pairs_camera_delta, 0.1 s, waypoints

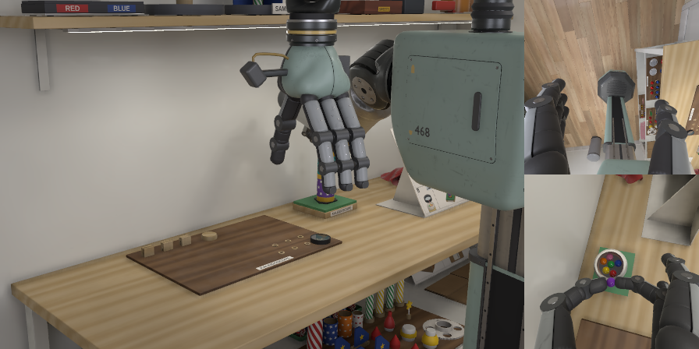R 196 -98 2007, 27 70 66, 86 13 -49, 8, tips 0 -15 129, 23 78 145, 0 11 130, -23 78 145. L 59 -13 789, 0 97 25, -50 -22 84, 126, tips 0 76 145, 23 -74 147, 0 -74 147, -23 -74 147. Base. Camera 634, 0 -97 -25

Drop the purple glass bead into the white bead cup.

R: position x=+10 y=+2 z=+9 rotation rx=+0.0 ry=-0.1 rz=-0.1 grip=-8 thumb thumb_x=+0 thumb_y=+3 thumb_z=-1 middle middle_x=+0 middle_y=-6 middle_z=-3 ring ring_x=+0 ring_y=+1 ring_z=+0 | L: position x=+0 y=+0 z=+0 rotation rx=+0.0 ry=+0.0 rz=+0.1 | base forward=+0 left=+0 turn_left=+0.0
